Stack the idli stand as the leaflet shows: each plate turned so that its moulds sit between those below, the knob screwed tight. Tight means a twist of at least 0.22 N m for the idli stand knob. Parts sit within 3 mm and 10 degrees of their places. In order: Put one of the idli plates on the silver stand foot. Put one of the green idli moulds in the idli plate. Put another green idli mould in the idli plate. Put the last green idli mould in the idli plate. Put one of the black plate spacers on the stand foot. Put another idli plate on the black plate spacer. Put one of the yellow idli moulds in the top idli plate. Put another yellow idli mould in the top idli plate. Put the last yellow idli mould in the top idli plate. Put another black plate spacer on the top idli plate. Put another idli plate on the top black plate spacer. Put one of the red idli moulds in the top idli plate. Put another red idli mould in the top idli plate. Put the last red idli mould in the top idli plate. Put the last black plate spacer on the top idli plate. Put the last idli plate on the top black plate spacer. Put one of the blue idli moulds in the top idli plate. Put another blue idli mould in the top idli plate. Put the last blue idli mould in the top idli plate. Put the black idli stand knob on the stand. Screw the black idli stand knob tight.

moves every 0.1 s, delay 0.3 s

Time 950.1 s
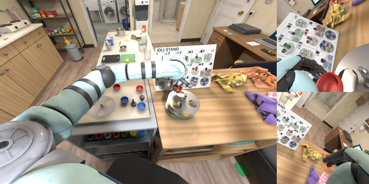C548 R616509285500600500537500593081t513490603i518589604m503589605e598492195 L552603355500600500437499423049t513491605i520429606m505429605e462562331 E522545

hold
hold
hold
hold
L498498499
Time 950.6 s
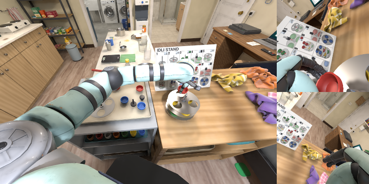C548 R615509285500600500537500593081t513490603i518589604m503589605e598492195 L557604354500600500437500423049t512491604i520429606m505429605e468563330 E522545

hold
Lt501489499m500506500
L498499500
hold
hold
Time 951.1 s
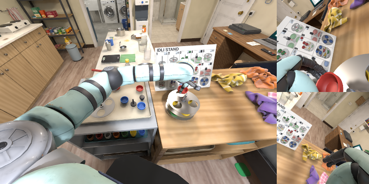C548 R615509285500600500537500593081t513490603i518589604m503589605e598492195 L557604354500600500437500423049t512491604i520429606m505429605e467563330 E522545

L498506499
L497515499
L497516500
L498512500t501492499m500505499
L499507499t501497500i500502500m500502500
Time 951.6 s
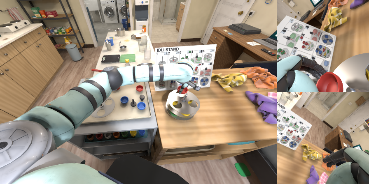C548 R615509285500600500537500593081t513490603i518589604m503589605e598492195 L557606354500600500437500423049t512491604i520429606m505429605e467564330 E522545

L499502499t500501500i500499500m500499500
Li500498500m500498500
Lt500501500i500498500m500498500
Lt500502500i500497500m500497500
Lt500506500i500495500m500495500
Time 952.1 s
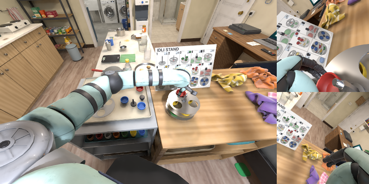C548 R615509285500600500537500593081t513490603i518589604m503589605e598492195 L557612354500600500437500423051t512492604i520429606m505428605e467567329 E522545

Lt500506500i500495500
Li500497500
Lm500499500
L497488500
L494478502
L480481509e484488508
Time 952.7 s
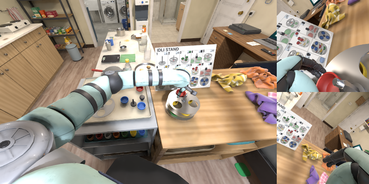C548 R615509285500600500537500593081t513490603i518589604m503589605e598492195 L557612354500600500437500423063t512498605i520422606m505422605e467567329 E522545

L465489517t500503500i500498500m500498500
L457499521t500504500i500496500m500496500
L455508523
L455513523
L456515522
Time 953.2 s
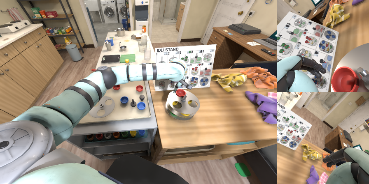C548 R615509285500600500537500593081t513490603i518589604m503589605e598492195 L549605358500600500437501423064t512499604i520422606m505422605e459563332 E522545

L458515521
L458516521
L457517521
L457516522
L458515522
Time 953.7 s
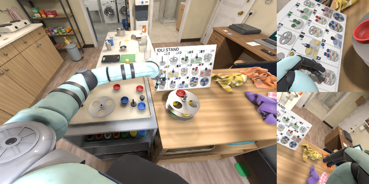C548 R616509285500600500537500593081t513490603i518589604m503589605e599492195 L525612371500600500437500423072t512503604i520418606m505418605e438567332 E522545

L459514521
L465510517
L474505512
L486502506
hold
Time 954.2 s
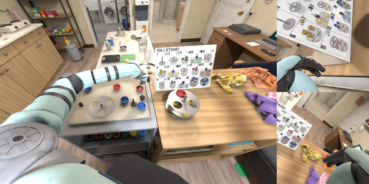C548 R616509285500600500537500593081t513490603i518589604m503589605e599492195 L502622383500600500436500423072t512503604i520418606m505418605e423570329 E522545

hold
L500498499
hold
L500503499
L501514499500500501500
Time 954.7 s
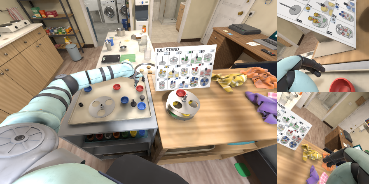C548 R616509285500600500537500593081t513490603i518589604m503589605e599492195 L495624387500600500437500423072t512503604i520418606m505418605e419570328 E522545

L502521499t501495500i500504500m500505500
L502520499
L500514499
L500506499t500495500i500503500m500505500
L499501499t500495500i500504500m500505500
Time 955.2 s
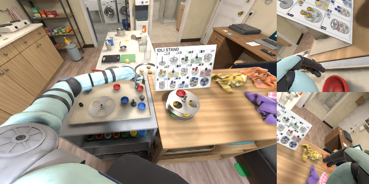C548 R616509285500600500537500593081t513490603i518589604m503589605e599492195 L496631387499600500437499423068t513501605i520420606m505420605e421573327 E522545

Lt500495500m500505500
Lt500495500i500504500m500505500
Lt500496500i500504500m500505500
Lt500501500i500504500m500501500
Lt500501500i500504500
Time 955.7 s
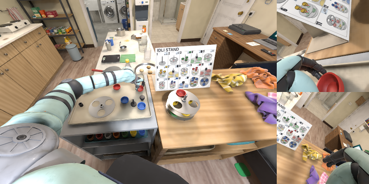C548 R616509285500600500537500593081t513490603i518589604m503589605e599492195 L496634387499600500437499423054t513494605i520426606m505428605e422575327 E522545

Li500504500m500499500
Lt500498500i500499500m500501500
Lt500493500i500501500m500503499
L500492499t500488500i499502500m500505499e499494502
L501479497t500488500i499505500m500506499e497487504
L507468492500498500500t500489499i499506499m500506499
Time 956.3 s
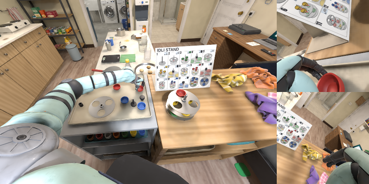C548 R616509285500600500537500593081t513490603i518589604m503589605e599492195 L496634387499600500437499423053t513495604i520430606m505429606e422575327 E522545

L516462482500496500500m500507499
L525463472500496500500
L531469467500495500500i500505500
L534474464500495500500
L536477463500495500500
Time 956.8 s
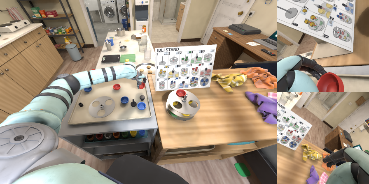C548 R616509285500600500537500593081t513490603i518589604m503589605e599492194 L500622383499600500439500421050t513492605i520430605m505430605e421569328 E522545

L536480462499495500500
L536482461499495500500
L536484461500495500500
L537486461500495500500
L537490461500496500500
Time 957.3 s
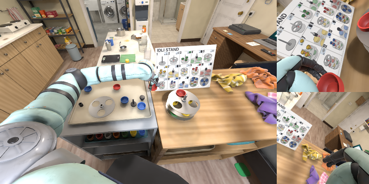C548 R616509285500600500537500593081t513490603i518589604m503589605e599492195 L518609364500600500447500415050t513492604i520430605m505430605e432565332 E522545

L537494461500496500500
L533498464500495500500
L525502471500496500500
L515504481
L506501492
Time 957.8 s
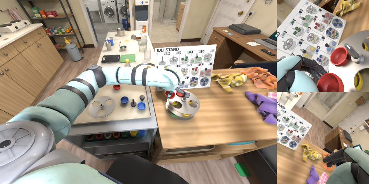C548 R616509285500600500537500593081t513490603i518589604m503589605e599492195 L539603343499600501455500411050t513492604i520430605m505430605e455563333 E522545

L500499498500500499500
hold
hold
L499507502
L499516503
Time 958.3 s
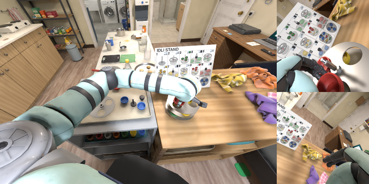C548 R615509285500600500537500593081t513490603i518589604m503589605e598492195 L547604334500600501458501409050t513492604i520430605m505430605e465563331 E522545

L499516501
L498512500t501492500i499503500m500504500
L498506500t500497500i500501500m500501500
Lt500501500i500499500m500499500
L499500499t500501500i500499500m500499500
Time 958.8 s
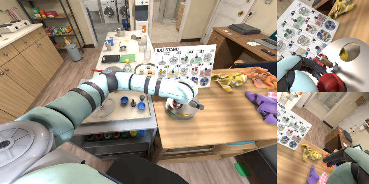C548 R616509285500600500537500593081t513490603i518589604m503589605e598492195 L547610335500600501458500409050t513492604i520430605m505430605e464567330 E522545

L499499499t500502500i500498500m500498500
Lt500502500i500497500m500497500
Lt500506500i500494500m500494500
Lt500505500
Lt500503500
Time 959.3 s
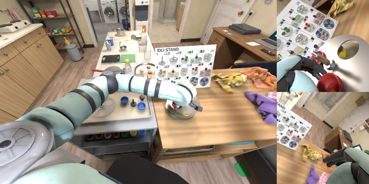C548 R616509285500600500537500593081t513490603i518589604m503589605e598492195 L547612335500600501458500409053t513494604i520429605m505429605e464568329 E522545

L498497500
L496487501
L491477504t500503500i500497500m500497500
L476480513t500504500i500496500m500496500
L461489521i500496500m500496500
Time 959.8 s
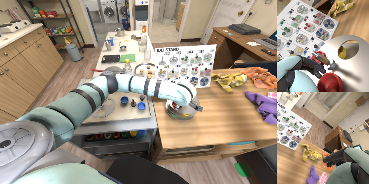C548 R616509285500600500537500593081t513490603i518589604m503589605e598492195 L547612335500600501458501409063t513499605i520423605m505423605e464568330 E522545

L454497525
L452503526e452496504
L453506526e453498500
L454507526
L454509525499499501500
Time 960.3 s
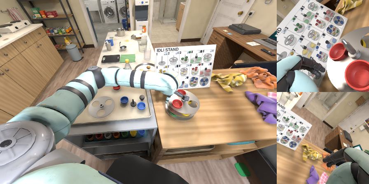C548 R615509285500600500537500593081t513490603i518589604m503589605e598492195 L532605344500600501458501409071t513503604i520419605m505419605e448564333 E522545

L454510525
L454510525500500500500
L454510525
L454511525
L454511526
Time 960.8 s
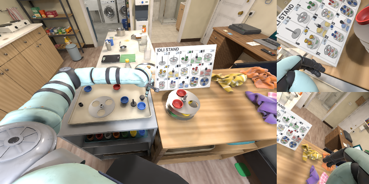C548 R616509285500600500537500593081t513490603i518589604m503589605e599492195 L507610358500600500459500409072t513503604i520418605m505419605e423564330 E522545

L455511525
L455511525
L455511525
L455510525
L455509525
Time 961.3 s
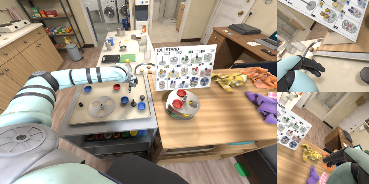C548 R616509285500600500537500593081t513490603i518589604m503589605e599492195 L482617372500600500458500409072t513503604i520418605m505418605e404562322 E522545

L457508524
L464505519
L474502514
L486500507
hold
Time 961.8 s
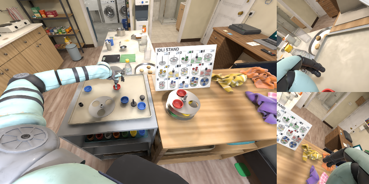C548 R616509285500600500537500593081t513490603i518589604m503589605e599492195 L457623387500600500458500409072t513503604i520418605m505418605e396559317 E522545

hold
hold
hold
L500499499
L501499499
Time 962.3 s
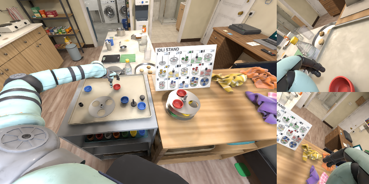C548 R616509285500600500537500593081t513490603i518589604m503589605e599492195 L450624391500600500459500409072t513503604i520418605m505418605e394559316 E522545

hold
L501499499
hold
hold
hold
L501509500e504504502
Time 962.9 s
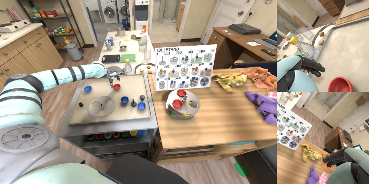C548 R616509285500600500537500593081t513490603i518589604m503589605e599492195 L451624391500600500459500409072t513503604i520418605m505418605e395559316 E522545

L502519501500500499500t500497500i500503500m500503500e507509504
L502520501t500495500i500505500m500505500
L501517500
L501509499t500495500i500505500m500505500
Lt500495500i500505500m500505500
Lt500495500i500505500m500505500
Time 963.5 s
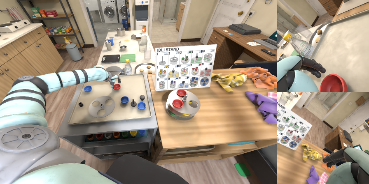C548 R616509285500600500537500593081t513490603i518589604m503589605e599492195 L451632391500600500459500409065t513500605i520422605m505422605e397562317 E522545

L500498499t500495500i500505500m500505500
Lt500496500i500505500m500505500
Lt500496500i500505500m500505500
Lt500499500i500501500m500501500
Lt500494500i500501500m500502500
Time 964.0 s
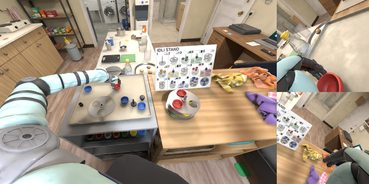C548 R616509285500600500537500593081t513490603i518589604m503589605e599492195 L452634391500600500459500409052t513493605i520429605m505429605e397564317 E522545

Lt500489500i499503500m500503499
Lt500487499i499504500m500504499
Li499506500m500506499
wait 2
L499498499
hold
L500498499
hold
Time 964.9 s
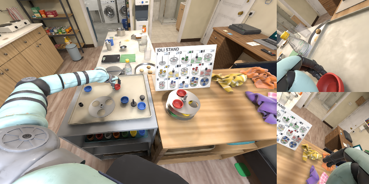C548 R616509285500600500537500593081t513490603i518589604m503589605e599492195 L452634391500600500459500409050t513492604i520430606m505429605e397564317 E522545

hold
L501485498
L504472494
L514467484500499500500
L523467474500498500500
L529471468500498500500
L533475464499498500500
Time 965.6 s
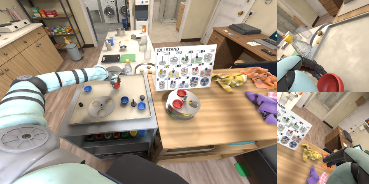C548 R616509285500600500537500593081t513490603i518589604m503589605e599492195 L453628390500600500459500409050t513492604i520430606m505430605e396561316 E522545

L535479463499497500500
L536481464
L536482464499498500500
L537482464499497500500
L537483464
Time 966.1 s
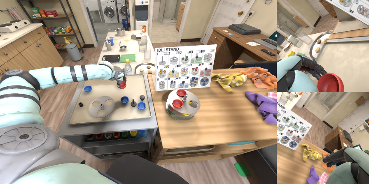C548 R616509285500600500537500593081t513490603i518589604m503589605e599492195 L468614374500600500463501407050t513492604i520430606m505430605e395556317 E522545

L538484465500498500500
L539485466500497500500
L539485466
L539486467499498500500
L540486468499497500500
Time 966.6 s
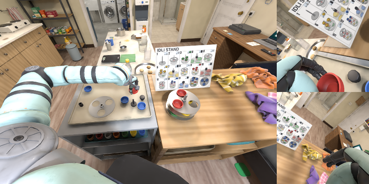C548 R616509285500600500537500593081t513490603i518589604m503589605e599492195 L489605354501600500467501406050t513492604i520430606m505430605e406557325 E522545

L541487469500497500500
L542488470500498500500
L543489471499498500500
L544490473500498500500
L545491476500498500500
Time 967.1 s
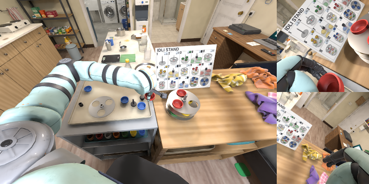C548 R616509285500600500537500593081t513490603i518589604m503589605e599492195 L511598337501600500472500404050t513492604i520430606m505430605e432555334 E522545

L546493479500497500500
L548496484500497499500
L549499490500498499500e547506482
L548505500500498499500
L546510510500498498500
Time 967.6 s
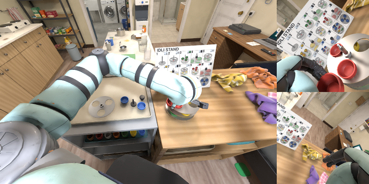C548 R616509285500600500537500593081t513490603i518589604m503589605e598492195 L537594323499600500477500403050t513492604i520430606m505430605e464546333 E522545

L539515522500498498500
L531518530500498498500
L520517529
L511513524501499498500
L503507514
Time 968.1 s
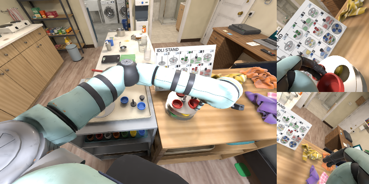C548 R615510285500600500537500593081t513490603i518589604m503589605e598492195 L563598326499600499482499402050t512492604i520430606m505430605e486553322 E522545

hold
Lt502489499i500506499m499506499
hold
hold
hold
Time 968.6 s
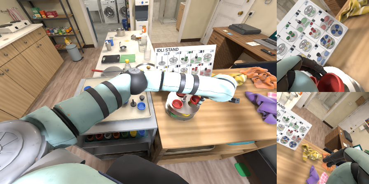C548 R615510285500600500537500593081t513490603i518589604m503589605e598492195 L570604336500600499484499401050t512492604i520430606m505430605e491557318 E522545

hold
L498498500
Lt499488499i500505500
hold
hold
L497507500
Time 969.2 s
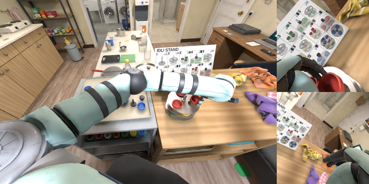C548 R615510285500600500537500593081t513490603i518589604m503589605e598492195 L570604336501600500484500401050t514492604i520430605m505430605e490557319 E522545

L496515500
L496515499
L497512499t500492500i500504500m500504500
L499506499t500497500i500501500m500501500
L499502499t500501500i500499500m500499500
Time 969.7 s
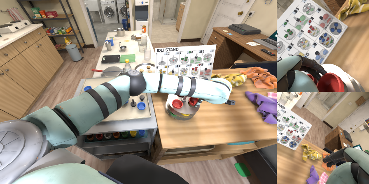C548 R615510285500600500537500593081t513490603i518589604m503589605e598492195 L569609336500600500484500401050t513492604i520430605m505430605e490559319 E522545

Lt500501500i500499500m500499500
Lt500502500i500498500m500498500
Lt500502500i500497500m500498500
Lt500505500i500494500m500494500
Lt500505500
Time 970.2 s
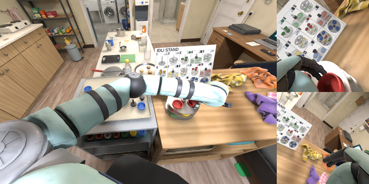C548 R615510285500600500537500593081t513490603i518589604m503589605e598492195 L569612336501600500484500401053t513494604i520429605m505428605e490561318 E522545

hold
hold
Lm501500500
L498498499
hold
L498498499
